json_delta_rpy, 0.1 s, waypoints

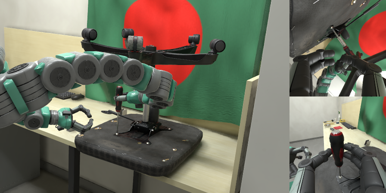R 783 -345 243, 39 88 -25, 91 -41 -2, 25, tips 0 -21 144, 12 21 146, -12 21 145. L 683 -266 156, 75 -65 -13, 57 53 63, 12, tips 0 15 129, 12 -14 130, -12 -14 130. Camera -406 -931 591, 90 36 -25, 39 -92 7

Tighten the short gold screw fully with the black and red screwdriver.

{"right": {"position": {"x": -0.1, "y": -0.2, "z": -2.1}, "rotation": {"roll": -0.2, "pitch": -0.4, "yaw": -0.1}, "grip": 0.08, "thumb": {"thumb_x": 0.0, "thumb_y": 28.1, "thumb_z": -13.3}, "index": {"index_x": 0.0, "index_y": -23.6, "index_z": -9.9}, "middle": {"middle_x": 0.0, "middle_y": -21.3, "middle_z": -8.0}}, "left": {"position": {"x": -0.2, "y": -0.5, "z": 0.0}, "rotation": {"roll": 0.3, "pitch": 0.2, "yaw": -0.1}, "grip": 0.09, "thumb": {"thumb_x": 0.0, "thumb_y": 0.1, "thumb_z": 0.1}, "index": {"index_x": 0.0, "index_y": 0.9, "index_z": -0.3}, "middle": {"middle_x": 0.0, "middle_y": 0.0, "middle_z": -0.1}}}
